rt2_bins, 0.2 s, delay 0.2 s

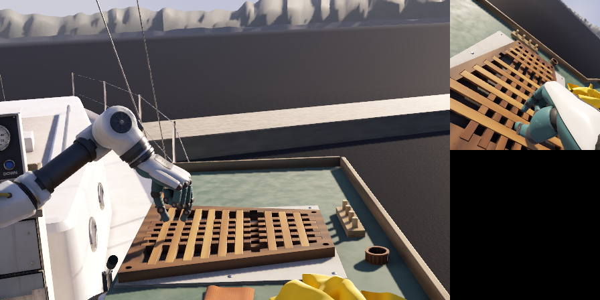R 491 -471 65, 3 5 -100, 74 -67 -1, 11, tips 15 28 124, 15 65 125, 6 44 65, -10 42 58, -22 41 52. Base. Camera -121 -1437 448, 60 77 -21, 78 -62 -5

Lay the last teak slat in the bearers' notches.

0 139 156 128 125 131 100 232 128 128 128 128 128 128 128 127 128 128 128 129 128 128 128 128 128 128
